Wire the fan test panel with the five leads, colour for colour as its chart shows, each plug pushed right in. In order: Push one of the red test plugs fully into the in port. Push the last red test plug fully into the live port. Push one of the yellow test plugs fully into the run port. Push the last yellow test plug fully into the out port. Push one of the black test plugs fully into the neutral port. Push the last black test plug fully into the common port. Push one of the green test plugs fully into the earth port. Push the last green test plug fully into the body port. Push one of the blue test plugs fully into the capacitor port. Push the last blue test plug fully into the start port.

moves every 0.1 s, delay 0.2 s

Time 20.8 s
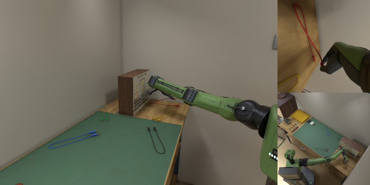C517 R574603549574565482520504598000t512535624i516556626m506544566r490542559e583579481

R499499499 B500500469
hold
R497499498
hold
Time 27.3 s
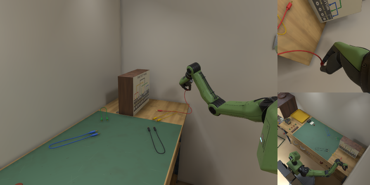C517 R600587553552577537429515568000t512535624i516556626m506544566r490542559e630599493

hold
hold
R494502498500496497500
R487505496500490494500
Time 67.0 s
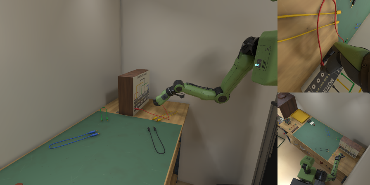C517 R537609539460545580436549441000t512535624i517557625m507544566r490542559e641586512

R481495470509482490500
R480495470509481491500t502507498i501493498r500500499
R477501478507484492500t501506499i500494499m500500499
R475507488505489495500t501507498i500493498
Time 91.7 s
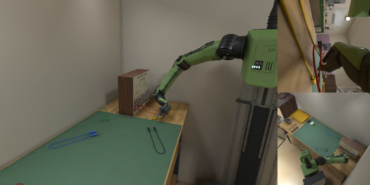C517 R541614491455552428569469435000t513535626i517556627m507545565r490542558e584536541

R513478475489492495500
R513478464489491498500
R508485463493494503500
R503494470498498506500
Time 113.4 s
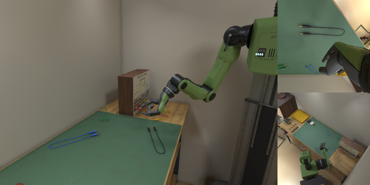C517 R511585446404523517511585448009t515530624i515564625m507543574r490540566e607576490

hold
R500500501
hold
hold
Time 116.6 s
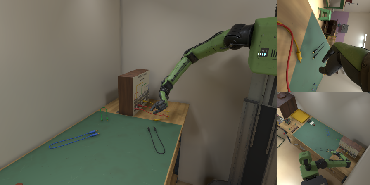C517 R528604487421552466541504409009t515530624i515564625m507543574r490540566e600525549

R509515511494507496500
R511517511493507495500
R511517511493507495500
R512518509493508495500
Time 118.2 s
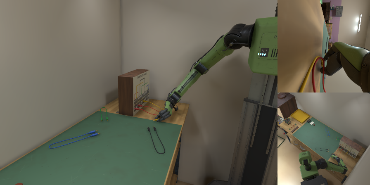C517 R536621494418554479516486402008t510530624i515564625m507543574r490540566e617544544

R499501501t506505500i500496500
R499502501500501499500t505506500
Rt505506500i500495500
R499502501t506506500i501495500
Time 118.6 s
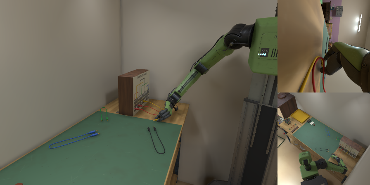C517 R536621494418554479515486402006t510532624i515562625m507543574r490540566e617544544

R499502501t505506500i501494500
Rt505506500i501493500
Rt505504499i501495498
Rt505508497i502492496m500500498r500500498
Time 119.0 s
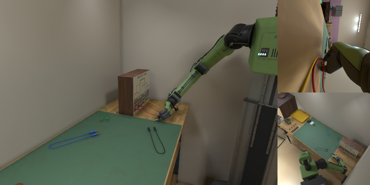C517 R536621494418554479515485402000t510536625i515559626m507543574r490540566e617544543

Rt505512496i502488495m500500497r500500497
Rt505511497m500500497r500500497
Rt504509497m500500497r500500497
Rm500500497r500500497
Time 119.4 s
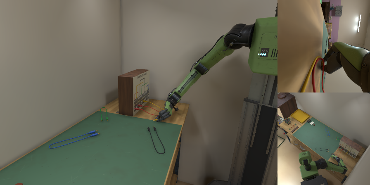C517 R536621494418554479515485402000t511538624i516559626m507543572r490540564e617545543

hold
R499499503501499499500t504510497i502486495m500500497r500500497
R500495503501497499500m500500497
R501490502500494499500m500500497r500501497
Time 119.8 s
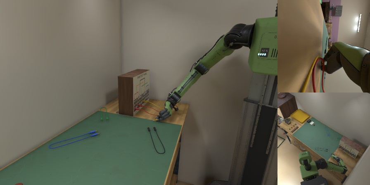C517 R536621494418554479515485402000t511538623i516559626m507544569r490540561e617545543

R502487500498493500500t503508498i502489497m500500497
R503487498496494500500t502505499i501493498m500500497r500501498
R503488497494495499500t502505499i501494498m500501499r500502499
R504488497491494499500r500501500
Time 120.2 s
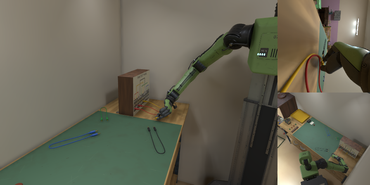C517 R536618494421554472522483404000t512537624i516558626m507544565r490541558e614541545

R506486498489493499500m500500501r500500501
R507481497487491499500m500500501
R507475495486490498500
R499481491494494497500t501507498m500500501r500500501
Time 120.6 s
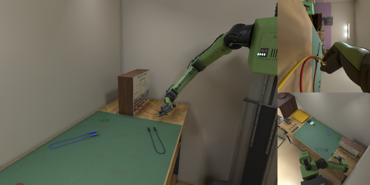C517 R539611492425550456532468411000t512536624i516558625m507544565r490542558e612539546

R488494487507500497500t501506498
R482503485515505497500
R483506487518507498500t501506498
R487506490518508499500t501508498i501492498
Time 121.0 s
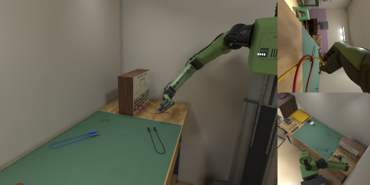C517 R537607488429553454534468412000t512536624i516558625m507544566r490542558e609536547

R490505493517507500500t501509497i501491497m500500499r500501499
R492503495516507500500t502510497i502490497m500500498r500501498
R493501496515507500500t502507498i501493497
R496499497515507500500t502505499i501494498
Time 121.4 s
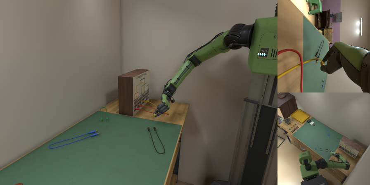C517 R531609485426563478522493403000t511537624i516558626m507544565r490543558e604529548

R498498499515506500500m500500501r500499501
R500496500514506501500
R501495501513506501500i501494498
R502494501513506501500
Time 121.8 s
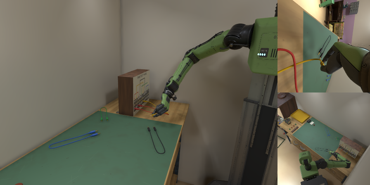C517 R530609486425566496514511402000t511536624i516558625m507544565r490542557e601526549

R503493502513506501500
R504492503512506501500
R505490504512505502500
R506489505512505502500
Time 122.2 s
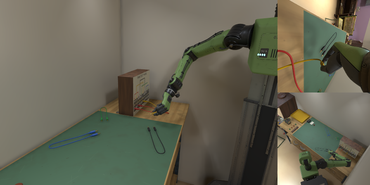C517 R531606487424563515506529404000t511536624i516558625m507544565r490542558e598522549

R508487506512505502500
R509486506512505502500
R509485506512505502500
R509485507511505502500
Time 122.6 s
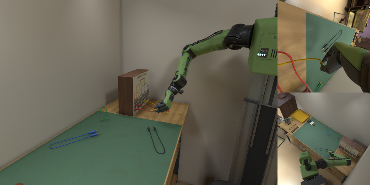C517 R534600490424557533497547412000t511536624i516558625m507544565r490542558e594518549

R510484508511505503500
R509486507509504502500
R507488505507503502500
R504493503504502501500
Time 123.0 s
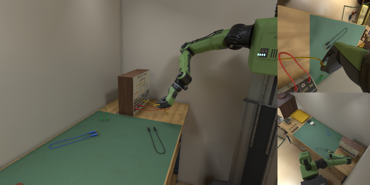C517 R537595493425549544491558419000t511536624i516558625m507544565r490542558e592515548

R502497502
R501499501501500500500
hold
hold
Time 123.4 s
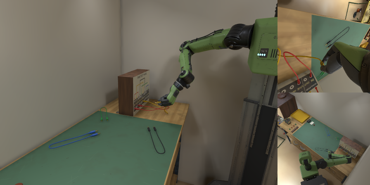C517 R539592494426546549488562423000t511536624i516558625m507544565r490542558e590513548

hold
B506500500
B520500500
B537500500
B548500500
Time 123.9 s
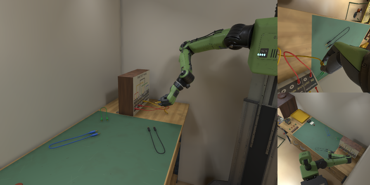C517 R538592494426546548488562423000t511536624i516558625m507544565r490542558e590513547

B550500500
B544500500
B530500500
hold
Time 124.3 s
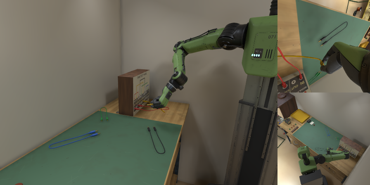C517 R523592483426546548489562423000t511536624i516558625m507544565r490542558e576513537

hold
hold
hold
hold
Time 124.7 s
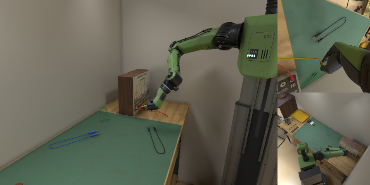C517 R517592479426546549488563423000t512536624i516558625m507544565r490542558e569513533

hold
hold
hold
R501502509503502500500
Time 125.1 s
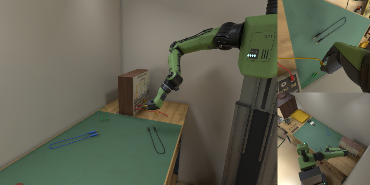C517 R518592479426546548488562423000t512536624i516558625m507544565r490542558e570513533

R501506519507504500500
R503508529511506500500
R505509536513507499500
R507508540515507499500
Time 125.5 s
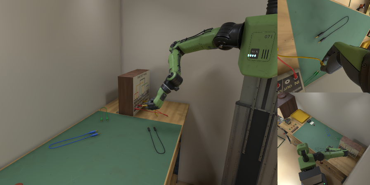C517 R518594485427543554486567427000t511536624i516558625m507544565r490542558e571515534

R508508540515507499500
R507513541512508498500t501507498i500495499m500500501r500500501
R504517540509508498500
R500517530
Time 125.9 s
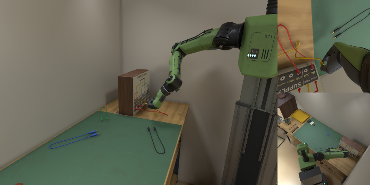C517 R521597501434532568481580444000t511536624i516558625m507544565r490542558e575516535

R497515517500503499500t502506499i501494498
R490516511496502500500
R485519510495501501500
R484516509495500501500
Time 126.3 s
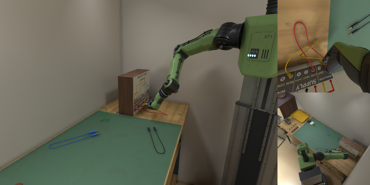C517 R521603512439529574479584449000t511537624i516558626m507544566r490542559e578519536

R488511506496500501500t501507498i501493498
R493505502t504506498m500500499r500500499
hold
Rm499500500
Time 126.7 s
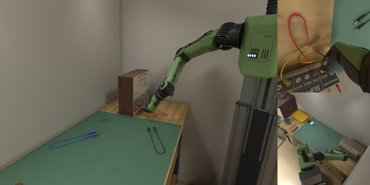C517 R516609516440533573477580444000t511537624i516558626m507544566r490542559e581524536

Rr500500501
hold
R499500500501500500500
R495500502503500500500
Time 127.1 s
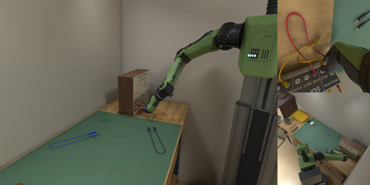C517 R515610516440533572477579444000t513536624i516558626m506544566r490542558e582524536

R491501505505500501500
R489501505506499500500
R491502504506499500500
R494501502
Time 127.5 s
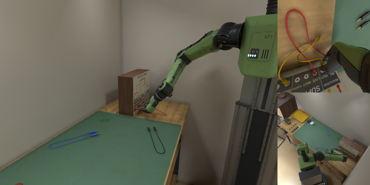C517 R513610517439531573477581447000t513536624i516558626m506544566r490542559e583528535

hold
Rt503508498i501492498r500500499
Rt503510498i501491497m500500499
Rt503511497i502489496m501500498r500501498
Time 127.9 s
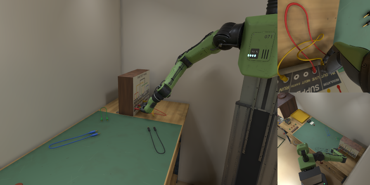C517 R511610518439527574477584451000t513536624i516558626m506544566r490542559e585532533

R499499499496501501500t503513496i502488495
R498499499493501502500t503514495i502486495m500500498r500501498
R497499500493501502500
R496500502
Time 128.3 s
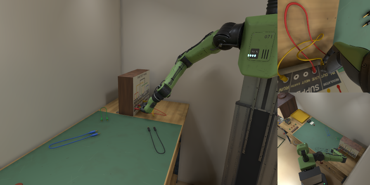C517 R511610518439528574477583450000t513536624i516557625m507545565r490543557e584531534

R495500502498501501500
R495500502498500501500
R496499502498500501500
R496500503
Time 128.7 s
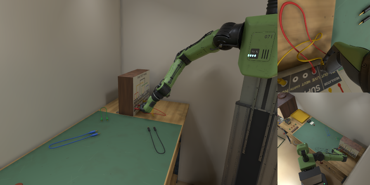C517 R510610518439531573475579445000t513537624i516557626m506545564r490543556e582527534

R497500502499501501500
hold
hold
hold
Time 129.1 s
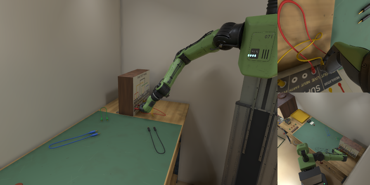C517 R509610518438532572475578443000t513537624i516557626m506545564r490543556e582526535

R497499502
R496499503499500501500
R496500503
hold
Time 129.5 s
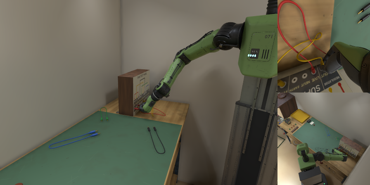C517 R509610518438532572474578443000t513537624i516557626m506545564r490543556e582526535

hold
hold
R499500502501501500500
R502500501502501499500
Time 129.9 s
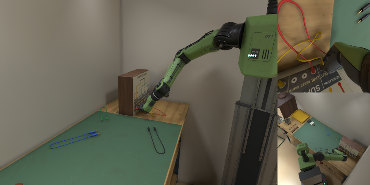C517 R509610518438533571474577442000t514537624i516557626m506545564r490543556e581526535

R503501500503501499500
R504500499
Rt503510498i502490497m500500499
Rt502506499i501493498
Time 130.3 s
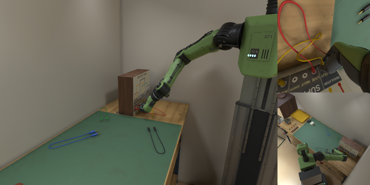C517 R509610518439532572475579444000t513537624i516557626m506545564r490543556e582527535

Rm500500501r500499501
Rt502508498m500499502r500499502
hold
hold
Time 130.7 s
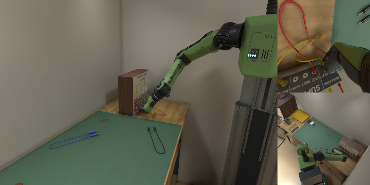C517 R510610518439531573475579445000t513536625i516557626m506545564r490542556e582527535

R501500500
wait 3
R499499500
R498499501
R497499501
R496500502499500501500
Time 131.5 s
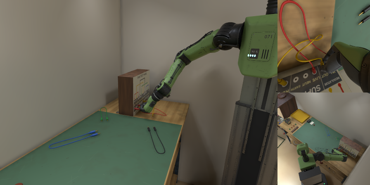C517 R510610518439531573475579445000t513536625i516557626m506544565r490542558e582527535

R495500502t502509498i501492498m500500501r500500501
R496500502499500501500t502510497i501491497
Rt503511496i502489496m500501499r500500499
Rt502513496i502487496m500501498r500501498
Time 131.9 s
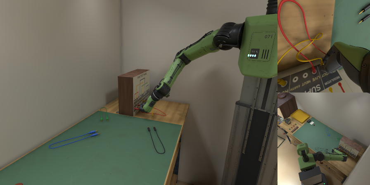C517 R509610518439532572474578444000t513536625i516558626m506544565r490542558e582526535

Rt503514496i503486496
Rt503515495i502485495m500500498
R499499501500500500500r500500499
R500500500t503516495
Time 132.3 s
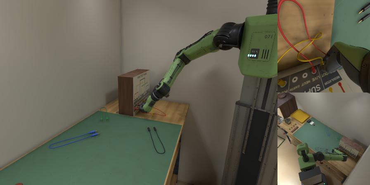C517 R509610518439532572474578443000t513537625i517557626m506545564r490543557e582526535

R502500500501500500500
R504500499502501499500
R505500499503500499500t503514496i502487495
R503500499t503510497i502490497
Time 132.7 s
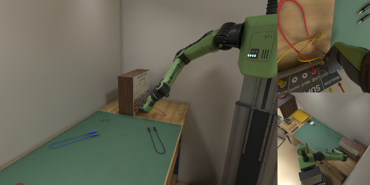C517 R509610518439532572475579444000t513537625i516557626m506545563r490543556e582527535

Rt502509498i501492498m500500501r500500501
Rm500499502r500499502
Ri501491497
Ri502490497m500500502
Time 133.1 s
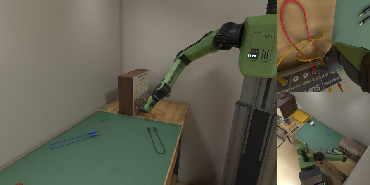C517 R510610518439531573475580446000t513537625i516558627m506545563r490543556e583528535

R500500499497500500500
R499501499495500501500
hold
R499500500498500500500
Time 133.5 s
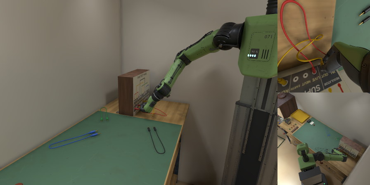C517 R510610518439532572475579443000t513536625i516558627m506545566r490542558e582526535

R499500500
R498500500
R498500501499500500500
R497500501
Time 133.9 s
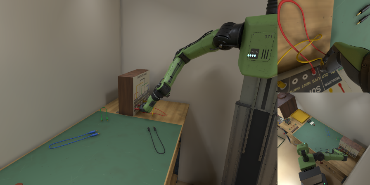C517 R510611518438534571475577441000t513536625i516558627m506545566r490542558e581525535

R497500501499500501500
R497499501
R497499502t502511497i501489497r500500501
Rt502513496i501488496m500500499r500501500
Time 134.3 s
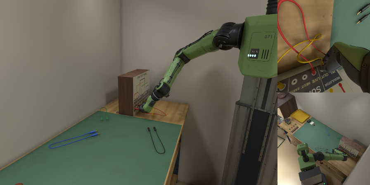C517 R509611518438535571475576440000t513536625i516558627m506545566r490542558e581525535

Rt503514496i502486495m500500498r500501499
Rt503515495i502485494r500501498
Rt503517494i503483494m500500498
R500500501i502484494
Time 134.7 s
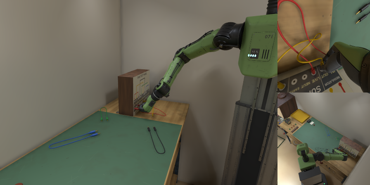C517 R509610518438535570475576440000t514536625i517557626m506545565r490543557e580524535

R501500500501500500500
R503500499m500500499
R504500498502500500500t503513496i502487496r500500499
Rt503510497i502491497r499500500
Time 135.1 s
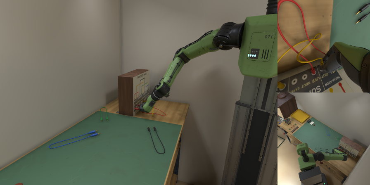C517 R509611518438535571475576440000t513537625i516557626m506545563r490543556e580524535

R502500499500500500500m500499501r500499501
Ri501490497m500499502r500499502
hold
R500500500501500500500
